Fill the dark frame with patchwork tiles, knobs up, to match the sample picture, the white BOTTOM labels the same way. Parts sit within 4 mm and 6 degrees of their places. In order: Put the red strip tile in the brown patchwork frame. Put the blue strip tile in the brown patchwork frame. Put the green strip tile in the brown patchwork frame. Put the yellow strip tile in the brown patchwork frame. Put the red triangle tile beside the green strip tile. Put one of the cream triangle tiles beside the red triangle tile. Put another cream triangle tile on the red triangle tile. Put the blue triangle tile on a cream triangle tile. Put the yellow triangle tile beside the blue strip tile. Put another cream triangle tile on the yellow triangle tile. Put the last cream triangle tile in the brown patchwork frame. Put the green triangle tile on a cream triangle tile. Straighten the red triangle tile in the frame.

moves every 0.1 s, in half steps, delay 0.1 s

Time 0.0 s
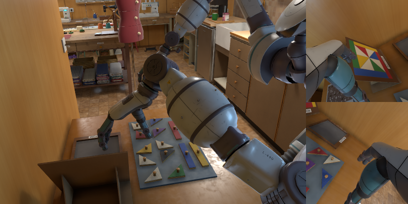C527 R499634581501600500404501472119t521486652i530630654m506630655e602500604 L477618418500600499596501527119t522514652i530370654m506370654e576612351

hold
B499498496
B498494485
B495489470
B492483455
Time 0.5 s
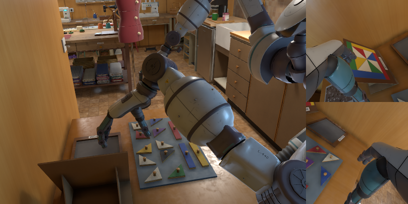C527 R501634586501600501403501475119t521486652i530630654m506630655e604500606 L475619423500600500597500525119t522514652i530370654m506370654e574612353

B490478443
B488474433
B487472427
B486471424
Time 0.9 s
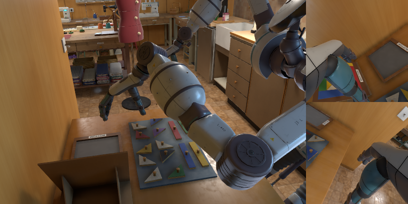C527 R527635630501600500400501495119t521486652i530630654m506630655e633500629 L469619476500600500600500505119t522514652i530370654m506370654e551612388

B486472425
B487473428
B489476435
B491480446
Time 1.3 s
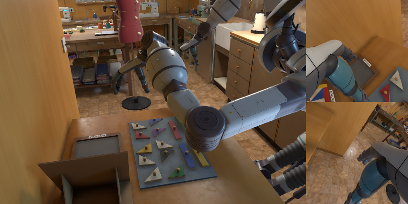C527 R562634669500600499401500515119t521486652i530630654m506630655e666500646 L474618530500600499599500485119t522514652i530370654m506370654e535612427

B493485459
B495490474
B498496488
hold
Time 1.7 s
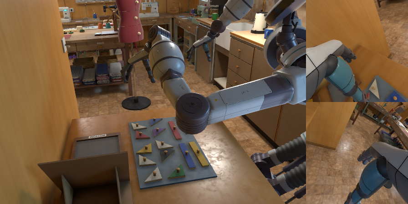C527 R579634682500600499403500524119t521486652i530630654m506630655e681500651 L479618552499600499597501476119t522514652i530370654m506370654e532612444

hold
hold
hold
hold
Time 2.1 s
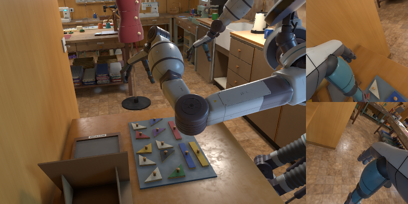C527 R578634681501600500403501523119t521486652i530630654m506630655e679500650 L478619550499600500597500476119t522514652i530370654m506370654e532612443

hold
hold
hold
hold
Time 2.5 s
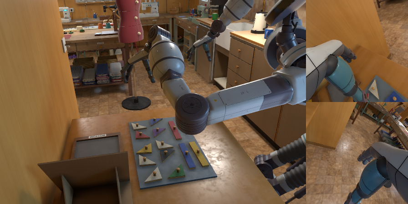C527 R578634682501600500403501524119t521486652i530630654m506630655e680500650 L479618551499600500597500476119t522514652i530370654m506370654e532612443

Li499500500m500508500
Li496500500m500539493
Li494500499m501567467
Li493500499m502560446
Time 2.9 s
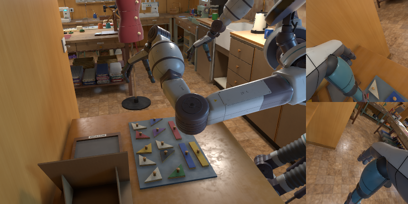C527 R579634682501600500403501524119t521486652i530630654m506630655e680500650 L479618551499600500597500476101t522514652i526371653m509414644e532612443

Li497499500m499533454
Lm501509473
Li499500500m501502489
hold
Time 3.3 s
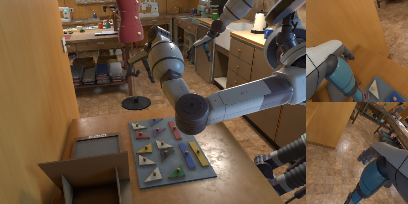C527 R578634682501600500403501524119t521486652i530630654m506630655e680500650 L479618551499600500597500476085t522514652i523371653m508445595e532612443

L502500499t500498500i499502500
L508502498500502500500t500495501i499505501
L517504494502504499500t500492501i499508501
L527508491501508497500t500491501i500509501
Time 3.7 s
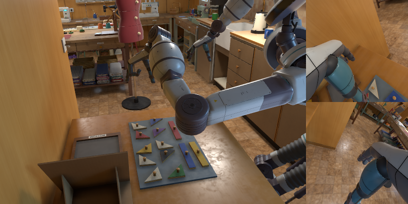C527 R578634682501600500403501524119t521486652i530630654m506630655e680500650 L480619550499600500597500475077t522509653i522376654m508446593e532613442

L534514487499512498500t500490501i500510501
L540522487500514500500t500490500i500510500
L542530486500514500500t500489500i500511500
L542536486502514499500t500489500i500511500
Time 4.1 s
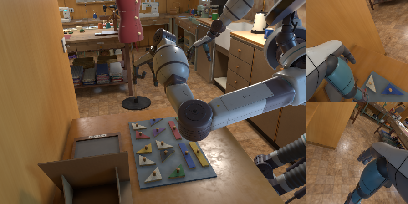C527 R578634682500600500403501524119t521486652i530630654m506630655e680500650 L488623548500600500594500466057t522495653i522390655m508446593e535617436

L540538487502514499500t500490500i500510500
L538542486499514498500t500490500i500510500e518520464
L537544488499514498500t500491500i500510500e517518467
L535544489499512498500t499490500i500511500
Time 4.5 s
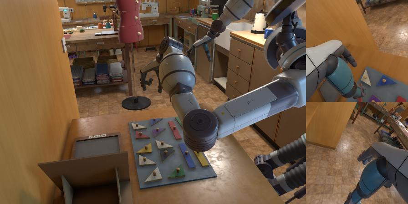C527 R578634682500600500403500524119t521486652i530630654m506630655e680500650 L496631545500600500590500457038t522483653i522403655m508446593e538621429

L535546489502512499500t500491500i501511500
L532546488502512499500t500491500i501511500
L532546488500510500500t500490500i500505500
L532546488499510498500t500490500i500505500
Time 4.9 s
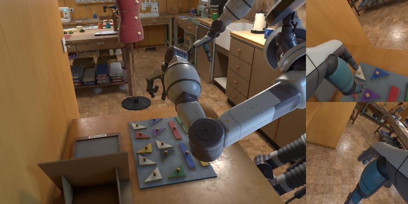C527 R578634682500600500403501524119t521486652i530630654m506630655e680500650 L503641543499600500587501450020t521472654i523415655m508446593e543627423

L530548489499510498500t500498499i500505499
L531548491500512500500t501489497i502516497m500500497
L530548489502512499500t500498500i500501500m500499500e523516470
L534544487502512499500t500495499i500502499m500500499
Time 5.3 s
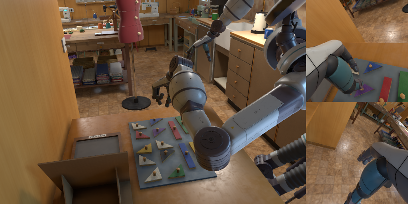C527 R578634682501600500403501524119t521486652i530630654m506630655e680500650 L509650541500600500583500444007t522463652i524426653m508446591e546631418

L538540486500512500500t501488497i502509497m500500497
L542536486500514500500t499502501i499496501m500500501
L543536487500514500500t499506502
L542538486499514498500
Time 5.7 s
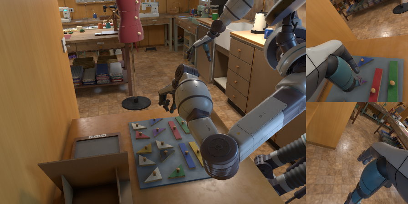C527 R578634682500600500403501524119t521486652i530630654m506630655e680500650 L517658538499600500577500436004t522459652i524425653m508446591e551634412

L538540487501514497500
L530538489502510499500i500499500
L523534493
L515526495
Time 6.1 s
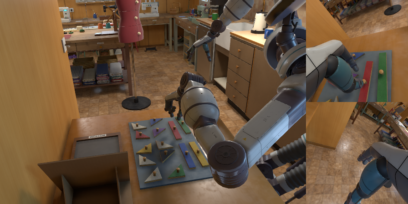C527 R578634682500600500403501524119t521486652i530630654m506630655e680500650 L525667536500600500572500430012t521465653i523419655m508445593e557638405

L505520497e505500493
L502512499
hold
hold
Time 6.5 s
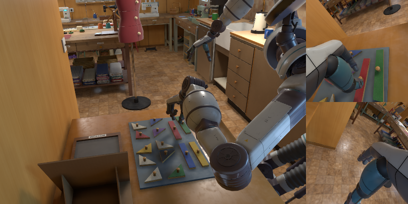C527 R578634682501600500403501524119t521486652i530630654m506630655e680500650 L525669535500600500572500430012t521465653i523419655m508445593e558638404

hold
L496506500
L491512500
L487518500
L484520499
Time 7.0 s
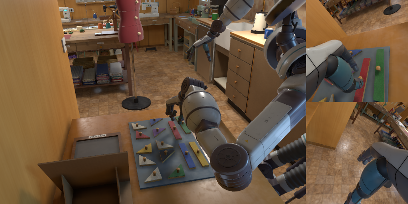C527 R578634682501600500403501524119t521486652i530630654m506630655e680500650 L524671535500600500572500430012t521465653i523419655m508445593e558638404

L486520498
L490514498
L495508498
hold
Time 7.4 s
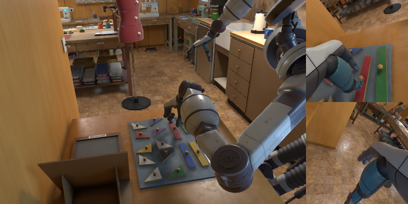C527 R578634682501600500403501524119t521486652i530630654m506630655e680500650 L522674535500600500572500430012t521465653i523419655m508445593e559640404

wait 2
L500502500
L500506500
L500510500
L500512500
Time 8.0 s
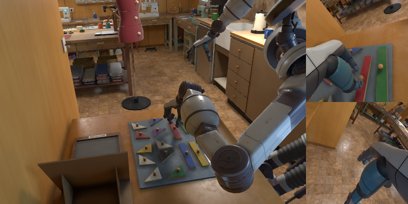C527 R578634682501600500403501524119t521486652i530630654m506630655e680500650 L522675535500600500572500430012t521465653i523419655m508445593e559640404

L501512502
L501512502
L500512500
L500512500
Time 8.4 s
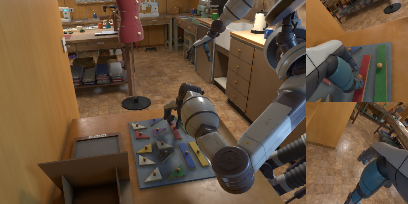C527 R578634682501600500403501524119t521486652i530630654m506630655e680500650 L522678535500600500572500430012t521465653i523419655m508445593e560641404

L500512500
L500512500
L500510500
L500500500
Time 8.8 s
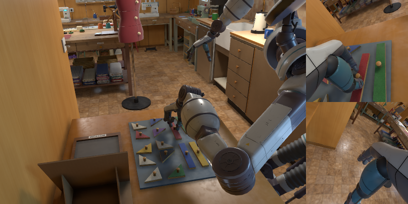C527 R578634682501600500403501524119t521486652i530630654m506630655e680500650 L522680535500600500572500430012t521465653i523419655m508445593e561642404

hold
hold
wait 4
L499498498
L499496498
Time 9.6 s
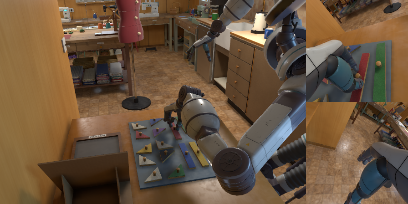C527 R578634682501600500403501524119t521486652i530630654m506630655e680500650 L522680535500600500572500430012t521465653i523419655m508445593e561642404

hold
hold
hold
Lt500496500i500502500
Lt500494500i500504500
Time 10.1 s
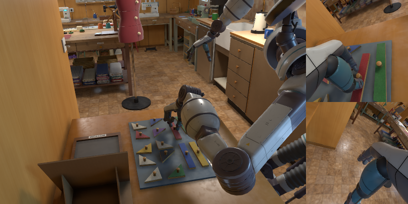C527 R578634682501600500403501524119t521486652i530630654m506630655e680500650 L522680535500600500572500430011t521464653i523420655m508445593e561642404

Lt500494500
Lt500495500i500504500
Lt500495500i500504501
Lt500495500i500504500
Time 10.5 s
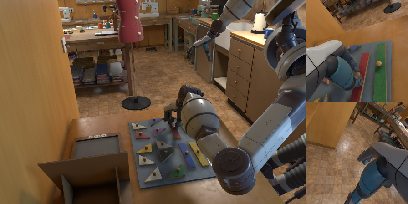C527 R578634682501600500403501524119t521486652i530630654m506630655e680500650 L522680535500600500572500430003t521458654i524424655m508446593e561642404

Lt500499500i500501500
Lt501497499i501503499m500500498
Lm500500497
Lt501496499i501505499m500500496
Lt500496499
hold
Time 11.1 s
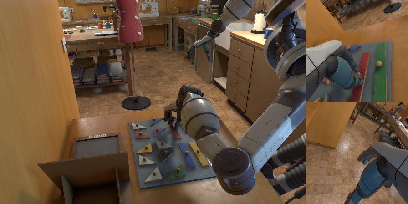C527 R578634682501600500403501524119t521486652i530630654m506630655e680500650 L522680535500600500572500430001t522457654i524425655m508445590e561642404

hold
L500480500
L497460499497500499500
L484436499497496499500
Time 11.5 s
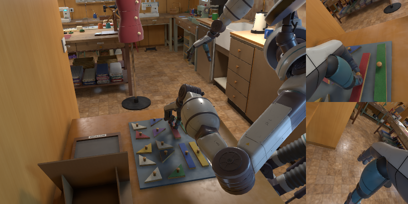C527 R578634682501600500403501524119t521486652i530630654m506630655e680500650 L521676535500600500572500430001t521457654i524425655m508445589e559641404

L469428496499488498500
L434438488500470500500
L403460481500454500500e473482527
L386482479500446500500e472490534
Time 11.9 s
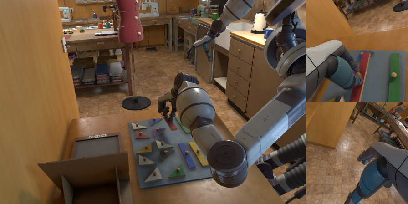C527 R579634682501600500403501524119t521486652i530630654m506630655e680500650 L509664533501600500584499445001t521457654i524425655m508445589e554636408

L382494478498444501500e472496543
L382502478498442501500e473502549
L382500478499442503500e471500555
L382502478497442504500e469500558
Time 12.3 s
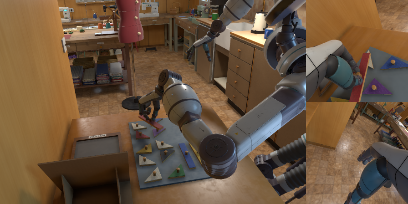C527 R578634682501600500403501524119t521486652i530630654m506630655e679500650 L485663528501600501598499483001t521457654i524425655m508445589e549636417

L382502478496442502500e468498565
L382502478496442502500e466494571
L382502478497442504500e466490575
L382504478497442504500e465486582
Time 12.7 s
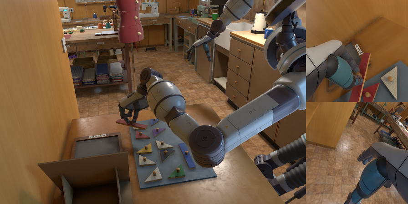C527 R578634682501600500403501524119t521486652i530630654m506630655e679500650 L461663523502600500597498523001t521457654i524425655m508445589e542635431

L382502478497442504500e466480589
L381504477497442504500e466474597
L385512479497444504500e469472603
L404528483497454504500e477478592
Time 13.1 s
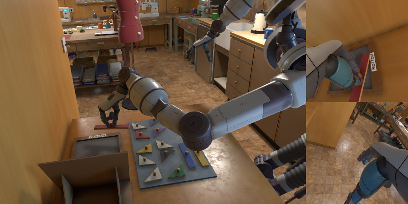C527 R578634682501600500403501524119t521486652i530630654m506630655e679500650 L437663518502600501580498560001t521457654i524425655m508445589e535630451

L428544487497468504500
L459548489497484504500
L482542496
L495528498
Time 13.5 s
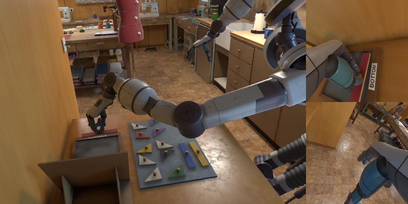C527 R578634682501600500403501524119t521486652i530630654m506630655e680500650 L427672516502600500570499571001t521457654i524425655m508445589e533629462

hold
hold
L500500500
hold
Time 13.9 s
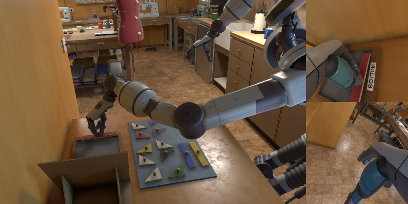C527 R578634682501600500403501524119t521486652i530630654m506630655e680500650 L426673516501600500570500571001t521457654i524425655m508445589e534630462

L503502496500496504500
L504506494499494507500
L504510494
L501512497
L500512500
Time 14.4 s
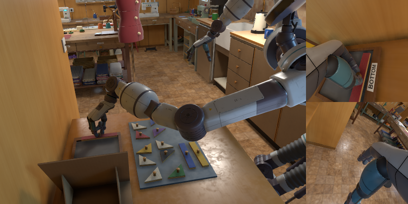C527 R578634682501600500403501524119t521486652i530630654m506630655e680500650 L427674516497600499569502573001t521457654i524425655m508445589e534631460

L500512500
L500512500500498500500
L501510502
L503508505
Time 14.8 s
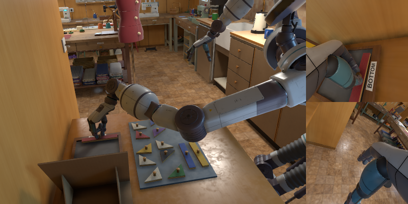C527 R578634682501600500403501524119t521486652i530630654m506630655e680500650 L427677516497600499568502573001t521457654i524425655m508445589e535633461

L504508504
L504508503
L501506502
L500506500
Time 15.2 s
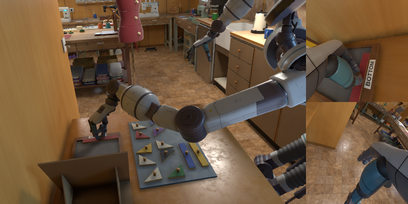C527 R578634682501600500403501524119t521486652i530630654m506630655e680500650 L427679516497600499568502573001t521457654i524425655m508445589e535633461

L500500500
hold
hold
hold
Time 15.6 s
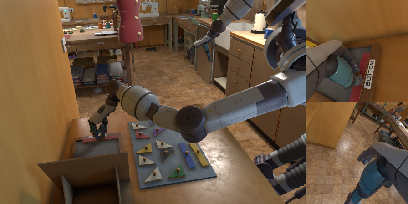C527 R578634682501600500403501524119t521486652i530630654m506630655e680500650 L427679516497600499568502573001t521457654i524425655m508445589e535633462

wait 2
L500498500t501496499i500503499m500500499
Lt501498500i500502500
L500496500t500501500i501500500m500500501
Li500499500m500500501
L500496500t500501500
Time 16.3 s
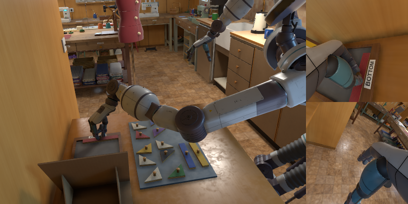C527 R578634682501600500403501524119t521486652i530630654m506630655e680500650 L427678516497600499568502573002t521458654i524425656m508445589e535633461

L500494500t500501500i499499500
L500482500501500497500t500502500i500498500
L504468498502502495500t500506500i499495500
L527452491502510495500t500506499i499495499m500500502
